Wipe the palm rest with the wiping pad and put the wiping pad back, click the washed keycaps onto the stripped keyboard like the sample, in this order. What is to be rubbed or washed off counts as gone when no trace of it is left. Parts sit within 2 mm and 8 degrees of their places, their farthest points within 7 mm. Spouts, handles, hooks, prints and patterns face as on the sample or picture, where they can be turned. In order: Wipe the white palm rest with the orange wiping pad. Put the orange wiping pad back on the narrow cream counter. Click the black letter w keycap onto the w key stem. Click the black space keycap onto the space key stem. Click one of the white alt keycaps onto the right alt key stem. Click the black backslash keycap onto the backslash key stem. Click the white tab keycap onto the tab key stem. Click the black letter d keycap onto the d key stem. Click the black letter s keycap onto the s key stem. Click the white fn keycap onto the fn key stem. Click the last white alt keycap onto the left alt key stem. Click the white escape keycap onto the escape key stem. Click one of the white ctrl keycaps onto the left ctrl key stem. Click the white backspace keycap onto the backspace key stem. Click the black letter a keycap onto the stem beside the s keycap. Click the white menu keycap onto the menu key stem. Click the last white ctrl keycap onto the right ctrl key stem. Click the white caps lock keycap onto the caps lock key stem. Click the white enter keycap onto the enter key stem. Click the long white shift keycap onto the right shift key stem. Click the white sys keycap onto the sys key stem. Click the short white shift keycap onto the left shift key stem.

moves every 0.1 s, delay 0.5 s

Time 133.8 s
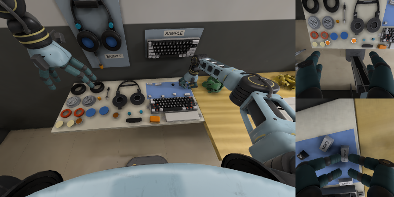C555 R571638373495600495599504487011t519487609i519514609m481513609r481487609e588565303 L434563314500600500600500508111t519566631i519434631m481434631r481566631e382529262

Rt500502499i500498499m500500499r500501499
Rt500503498i500495497m500498497r500502497
hold
R501497498t500503499i500496498
R501495498
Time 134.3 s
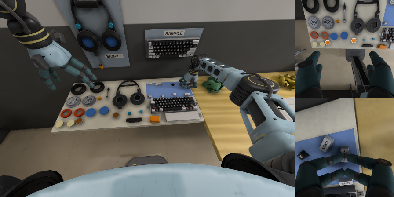C555 R571638373495600495599504487006t519489609i519512609m481507609r481494610e588565303 L434563314500600500600500508111t519566631i519434631m481434631r481566631e382529262

R500490499
R500487499
R500489498
R500493498
hold
hold
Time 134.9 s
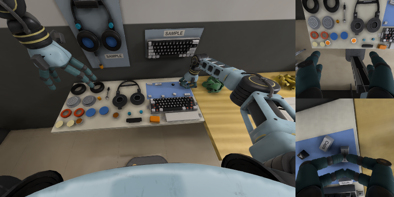C555 R571637373495600495599504487005t519490609i519511609m481507608r481494608e588564302 L434563314500600500600500508111t519566631i519434631m481434631r481566631e382529262

R500499499
hold
R500498498500501498500
R499495496499503496500
R498493490498511496500
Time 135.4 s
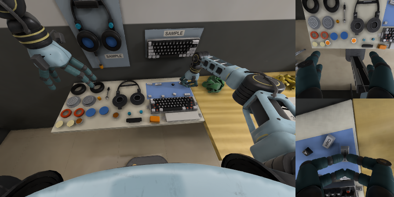C555 R571634373495600495599504487004t519490609i519511609m481507608r481494608e589563302 L434563314500600500600500508111t519566631i519434631m481434631r481566631e382529262

R495491481496522498500
R493490472495535500500
R491488464494546502500e529492483
R491488460494553504500
R490489458494557505500
R491492459494557507500
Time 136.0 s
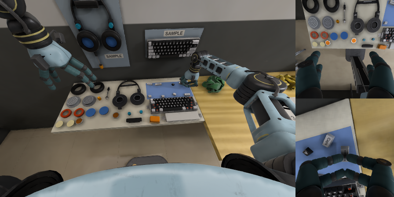C555 R571633371498600493597500476004t519490609i519511609m481507608r481494608e591562301 L434563314500600500600500508111t519566631i519434631m481434631r481566631e382529262

R492495461495556507500
R494498466496549507500
R495500473497539506500
R497501482498527505500
R498502489499515503500
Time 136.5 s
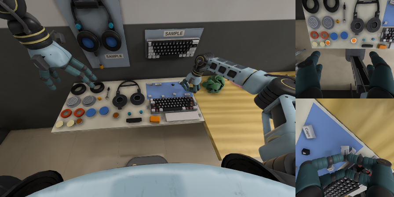C555 R567629356487599492558501418004t519490609i519511609m481507608r481494608e605559292 L434563314500600500600500508111t519566631i519434631m481434631r481566631e382530262

R499503495
R500505498
R500507498
R500508498
R500506498t500501499i500498499m500499499r500501499
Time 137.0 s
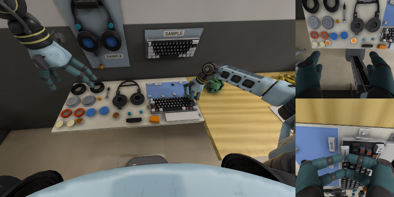C555 R565629347477597497511500401004t519490609i519511609m481507608r481494608e613559283 L434563314500600500600500508111t519566631i519434631m481434631r481566631e382530262

R500504499t500499500i500501500m500502500r500498500
Rt500496501i500504502m500505501r500494501
Rm500505501
Ri500503501
Rt500498501
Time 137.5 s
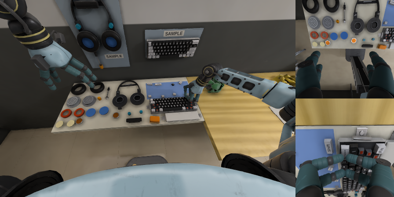C555 R565631346476597498508500400001t519492608i519509608m481507608r481494608e614560282 L434563314500600500600500508111t519566631i519434631m481434631r481566631e382530262

R499498499
R499493499
R498492499
R499494499
Rt500505500i500495500m500495500r500505500
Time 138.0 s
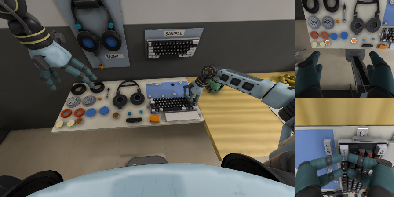C555 R565632346476597498508500400008t519488609i519512609m481512609r481488609e614560282 L434563315500600500600500508111t519566631i519434631m481434631r481566631e382530262

hold
R500499499t500505500r500505500
Rt500505500i500495500m500495500r500505500
R500500499t500501499i500499499m500499499r500501499
R500503499t500502498i500496497m500496497r500504497
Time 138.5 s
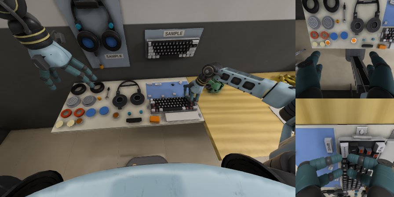C555 R564630346476597498508500400007t519489609i519512609m481511609r481488609e614560282 L434563314500600500600500508111t519566631i519434631m481434631r481566631e382530262

R500507499t500502499i500497498m500497498r500503498
R500510499
R500511499
R500513498t500502499i500497498m500497498r500503498
R500515498i500496498m500496497r500504497
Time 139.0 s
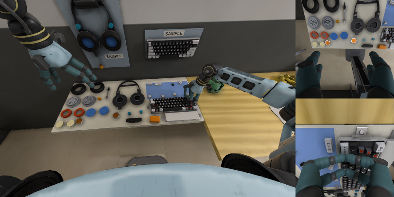C555 R564630346476597498508500400000t519494609i519507609m481507609r481493609e614560282 L434563314500600500600500508111t519566631i519434631m481434631r481566631e382530262

Ri500496500m500496498
hold
Rr500504498
hold
hold
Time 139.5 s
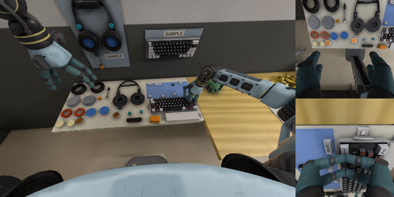C555 R564633347477597499508501400000t518495606i519506606m481506608r481494609e614561283 L434564315500600500600500508111t519566631i519434631m481434631r481566631e383530263

R501507499
R501503499
R501495500499501502500
R499488503499503502500i500497501
R493486513500512503500t500500501i500498500m500498498r500502498
R486487524501522504500t500496500i500503500m500503499r500497499
R477491540501536504500t500494500i500505500m500506500r500494500e481499523
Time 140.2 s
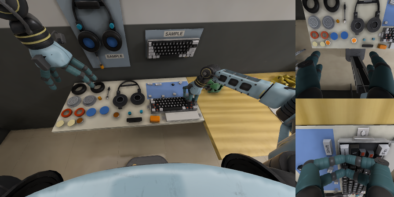C555 R565633347478598499508501400000t518495606i519506606m481506609r481494609e614561284 L434564315500600500600500508111t519566631i519434631m481434631r481566631e383530264

R471495554502547505500t500494500i500506500r500494500
R468498563503555505500t500495501i500506501m500506501r500494501
R468499567504559505500
R470500562505556505500r500498500
R474500554505550504500i500501500
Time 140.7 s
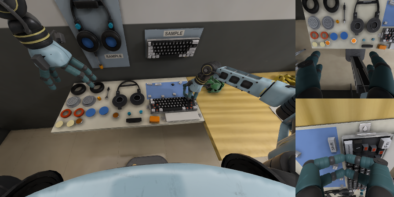C555 R561629351475597502492500400000t518492609i519508608m481507608r481493609e611560286 L434563314500600500600500508111t519566631i519434631m481434631r481566631e382529262

R481504539505537503500
R488508524504524501500
R494510512503513500500
R498508505
hold
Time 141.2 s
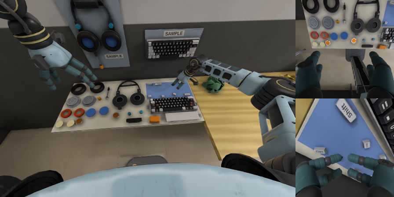C555 R551629374477595521431500427011t518486609i519514609m481514609r481486609e599561296 L434564314500600500600500508111t519566631i519434631m481434631r481566631e382530262

hold
hold
hold
R502505498
R502510498500500501500
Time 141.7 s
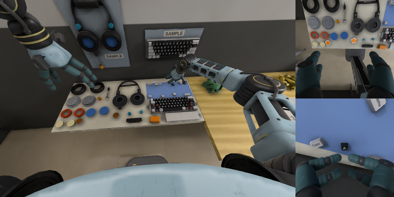C555 R546632386485594532410500455012t518486609i519514609m481514609r481486609e590563302 L434563314500600500600500508111t519566631i519434631m481434631r481566631e382530262

R502513498
R501512499
R500508499
hold
hold
Rt500505500i500495500m500495500r500505500
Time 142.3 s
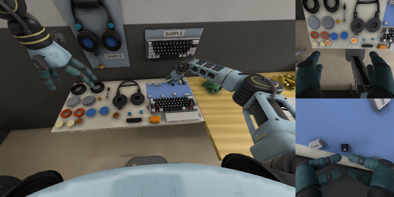C555 R546634386484593532410500456012t518486609i519514609m481514609r481486609e590565302 L434564314500600500600500508111t519566631i519434631m481434631r481566631e382530262

hold
Rt500505500i500495500m500495500r500505500
Rt500501500i500499500m500495500r500505500
Rm500495500r500505500
Rt500501499i500499499m500499499r500500499
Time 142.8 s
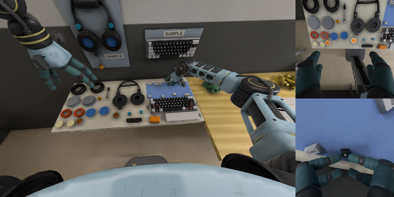C555 R546637386484593532410500456012t518486609i519514609m481514609r481486609e589566302 L434564314500600500600500508111t519566631i519434631m481434631r481566631e382530262

Rt500503498i500496498m500498498r500501498
Rt500504498i500495497m500498497r500502497
hold
R500497499m500498498
R500494499
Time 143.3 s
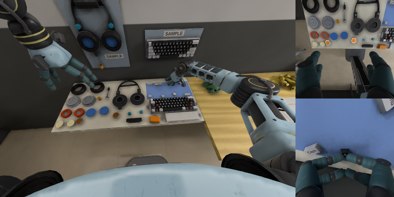C555 R546637386484593532410500456005t519490610i519511610m481507610r481493609e589566302 L434564314500600500600500508111t519566631i519434631m481434631r481566631e382530262

R501490499
R501487499t500502498i500496498m500499500r500501500
R501489499
R500493499
Rt500502499
Rm500499499
hold
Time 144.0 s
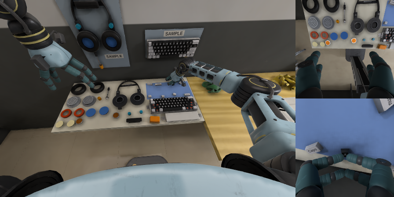C555 R546635386484593532410500456004t519491610i519511609m481506608r481493607e590565302 L434564314500600500600500508111t519566631i519434631m481434631r481566631e382530262

hold
R499498497500497500500
R496497494500493500500
R490498486500482500500
R484498478500471500500
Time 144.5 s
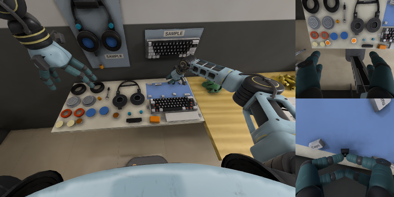C555 R546633386484593532410500456004t519491609i519511610m481507608r481493608e590564302 L434564314500600500600500508111t519566631i519434631m481434631r481566631e382530262

R477497468500458500500
R474494461500449500500
R472491456500444501500
R472489454500441501500i500496497
R472489453500440501500t500503498
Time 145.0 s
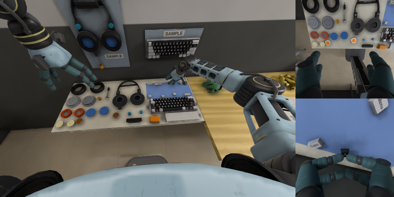C555 R544632383480593530416500445004t519491610i519511610m481507608r481493608e592564301 L434564314500600500600500508111t519566631i519434631m481434631r481566631e382530262

R474490453499440500500i500495496m500498498
R476492453499440500500r500502498
R477495453499440500500e486498508
R479497453499440501500
R481498453499440500500m500498499r500502499
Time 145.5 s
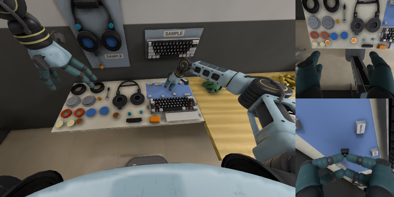C555 R533630367466593510473501404004t519491610i519511610m481507608r481493608e594565299 L434564314500600500600500508111t519566631i519434631m481434631r481566631e382530262

R483499455499440500500
R484499457499440500500
R485499459499442500500
R487500463499445500500
R490501470499455500500
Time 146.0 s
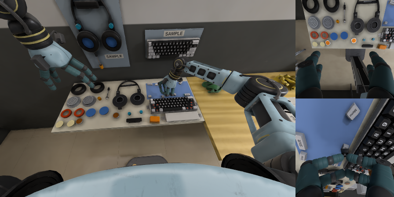C555 R523628348470594481554501416004t519491610i519511609m481506608r481494607e590564302 L434564314500600500600500508111t519566631i519434631m481434631r481566631e382530262

R493502478500466500500
R496501486500479500500
R498502492i500495497
R500504497t500502499i500496498m500499500r500501500
R500506499
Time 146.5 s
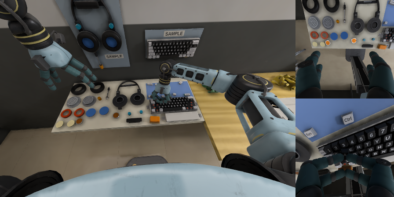C555 R518628331493593465598500482004t519491610i519511609m481507608r481494608e582565305 L434564314500600500600500508111t519566631i519434631m481434631r481566631e382530262

R500508499
R500508499i500497498m500499499r500501500
Rt500501500i500499500r500500499
Rt500499500i500501500m500501500r500499500
Rt500496500i500504500m500505500r500495500
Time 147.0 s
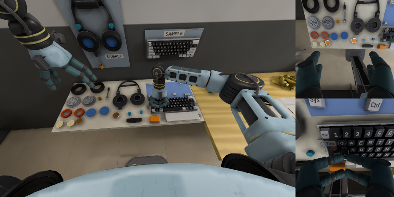C555 R516629327502593464600500506004t519491610i519511609m481507608r481493608e579565306 L434564314500600500600500508111t519566631i519434631m481434631r481566631e382530262

Ri500504500r500496500
Ri500502500
R501499499
R502496498r500499500
R502493498
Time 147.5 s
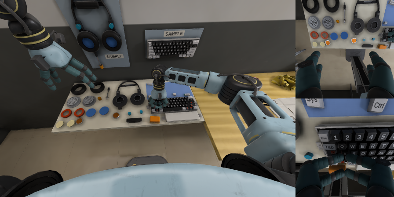C555 R516631327502593465600500506004t519490610i519511610m481507608r481492608e579566306 L434564314500600500600500508111t519566631i519434631m481434631r481566631e382530262

R502493498
Rt500506500i500495500m500496501r500504501
hold
Ri500495500m500496501r500504501
Rt500505499i500495500m500495500r500505500
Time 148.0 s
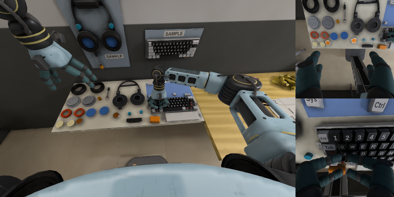C555 R516631327502593464600500506010t519487610i519513609m481512608r481489608e579566306 L434564314500600500600500508111t519566631i519434631m481434631r481566631e382530262

Rt500501499i500499499m500499499r500501499
R500502499t500503498i500496497m500496497r500504497
R500505499i500497498m500497498r500503498
R501509499
R502511498t500502499r500502499
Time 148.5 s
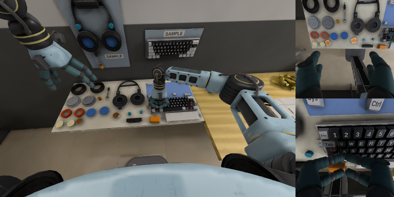C555 R516629326502593464600500506000t519493610i519508609m481508609r481492609e580565306 L434564314500600500600500508111t519566631i519434631m481434631r481566631e382530262

R502512498
R502514497t500502499i500496498m500496497r500504497
R503514498
R503513498
hold
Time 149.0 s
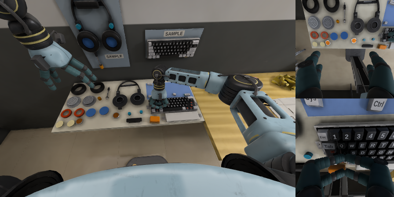C555 R516631327502594465600500506000t519495608i519507608m481506609r481494609e579566306 L434564314500600500600500508111t519566631i519434631m481434631r481566631e382530262

hold
hold
R503508499
R503504499
R504496499497499500500
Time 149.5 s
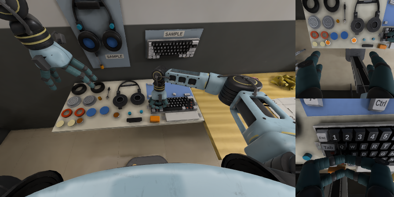C555 R516633327502594467600500506000t518495605i519507605m481506609r481494608e580567307 L434564315500600500600500508111t519566631i519434631m481434631r481566631e383530264

R506489500497498500500r500503498
R513487506497492500500t500500502i500499502m500498499r500502499
R522487513496485499500t500496501i500503501m500503500r500496500
R537491525496473499500t500493501i500506501m500507501r500493501
R550494536495463498500m500506500
R560497545494456497500t500494500i500507500m500507500r500493500
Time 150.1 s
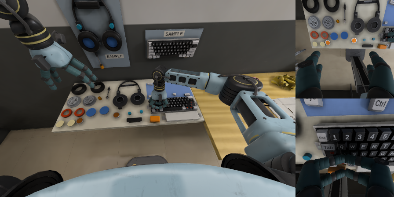C555 R517632327502594466600500507000t519495607i519506607m481506609r481494608e580566306 L434564315500600500600500508111t519566631i519434631m481434631r481566631e383530263

R564498549494453496500t500496500r500496500
R560499546495455496500i500503500
R552501540496461496500
R537505528498471496500
R523509518500482497500
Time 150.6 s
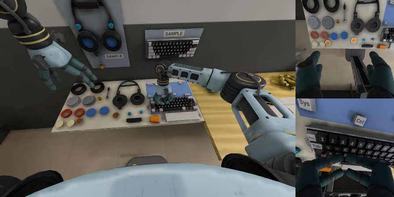C555 R530628336514592464593500537008t519488609i519512609m481512609r481488609e579563307 L434564314500600500600500508111t519566631i519434631m481434631r481566631e382530262

R512510509
R505508503501496499500
hold
hold
hold
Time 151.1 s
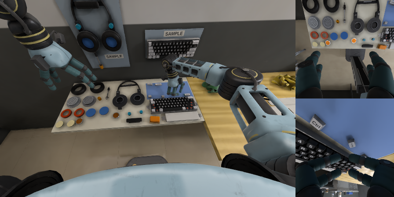C555 R550628351535589470563501578014t519485609i519515609m481515609r481485609e575560308 L434564314500600500600500508111t519566631i519434631m481434631r481566631e382530262

hold
R500505499
R499510500
R499513500
R499512500
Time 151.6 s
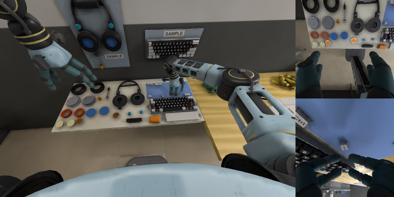C555 R553631354539588474556500583014t519485609i519515609m481515609r481485609e575561308 L434564314500600500600500508111t519566631i519434631m481434631r481566631e382530262

R500508499
hold
hold
Rt500505500i500495500m500495500r500505500
hold
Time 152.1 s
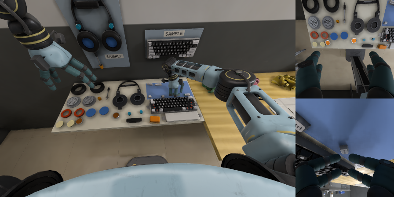C555 R552634354539588474556500583014t519485609i519515609m481515609r481485609e573563308 L434564314500600500600500508111t519566631i519434631m481434631r481566631e382530262

Rt500505500i500495500m500495500r500505500
Rt500505500i500495500m500495500r500505500
Rt500500499i500501500m500495500r500505500
R501500499499500500500t500500499i500500499m500495500r500505500
Rt500502499i500498499m500500499r500500499
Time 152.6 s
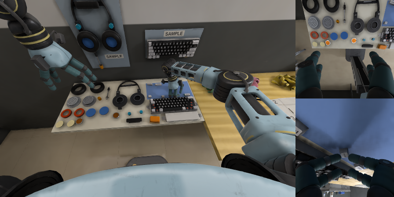C555 R552636354539588474556500583008t519488609i519512609m481512609r481488609e572564308 L434564314500600500600500508111t519566631i519434631m481434631r481566631e382530262

Rt500503499i500496498m500499498r500502498
Rr500501498
R501498499
R501495499
R501490499
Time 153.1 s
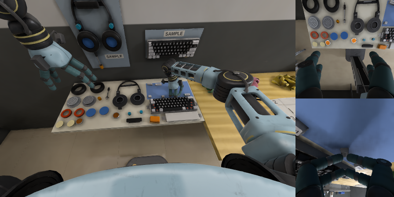C555 R552636354539588473556500583005t519490609i519511609m481507609r481493610e572564308 L434564314500600500600500508111t519566631i519434631m481434631r481566631e382530262

R501487498
R500489498
hold
hold
hold
R501499499i500495497
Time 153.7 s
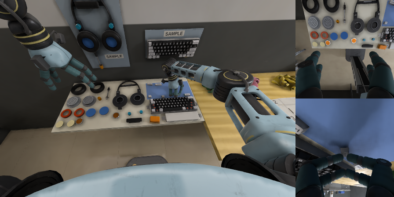C555 R552634354539588473556500583005t519490609i519511610m481507608r481493608e573562308 L434564314500600500600500508111t519566631i519434631m481434631r481566631e382530262

Rr500501499
R501498499t500503498
R501495499
R501490498501501500500
R501485496501504500500m500498499
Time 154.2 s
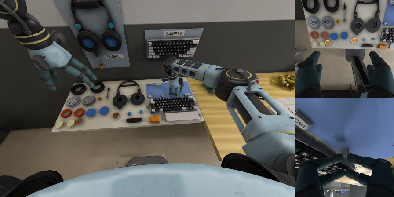C555 R552632354539588473556500583005t519490609i519511610m481507608r481493608e573562308 L434564314500600500600500508111t519566631i519434631m481434631r481566631e382530262

R502484492500512500500r500502499
R503488485500525500500
R504493479500538500500
R504497473500549500500
R504499470499556500500
